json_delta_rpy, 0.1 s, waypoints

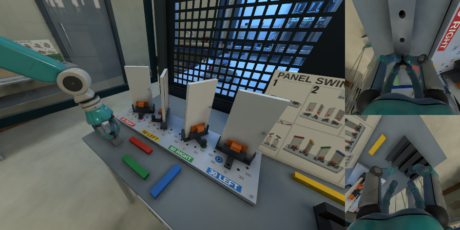R 345 -328 217, 0 0 -100, -98 21 0, 36, tips 0 -24 123, 25 0 123, 0 25 123, -25 0 123. L 343 384 47, 5 -20 -98, 83 55 -7, 10, tips 0 12 122, 12 0 122, 0 -12 122, -12 0 122. Base. Head 25 37. Camera 155 37 376, 73 34 -60, 42 -91 0

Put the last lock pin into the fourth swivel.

{"right": {"position": {"x": -0.1, "y": -0.3, "z": -0.1}, "rotation": {"roll": -0.2, "pitch": -0.2, "yaw": -0.1}, "thumb": {"thumb_x": 0.0, "thumb_y": 0.4, "thumb_z": -0.6}, "index": {"index_x": 0.5, "index_y": 0.0, "index_z": 0.7}, "ring": {"ring_x": -0.6, "ring_y": 0.0, "ring_z": -0.1}}, "left": {"position": {"x": 0.3, "y": -4.4, "z": 20.5}, "rotation": {"roll": -0.1, "pitch": 0.3, "yaw": 0.3}, "grip": 0.00, "thumb": {"thumb_x": 0.0, "thumb_y": -28.1, "thumb_z": -22.4}, "index": {"index_x": -37.4, "index_y": 0.0, "index_z": -35.3}, "middle": {"middle_x": 0.0, "middle_y": 37.0, "middle_z": -35.9}, "ring": {"ring_x": 36.6, "ring_y": 0.0, "ring_z": -33.5}}, "base": {"forward": -0.8, "left": 0.0, "turn_left": 0.0}, "head": {"pan": 0.2, "tilt": 0.0}}
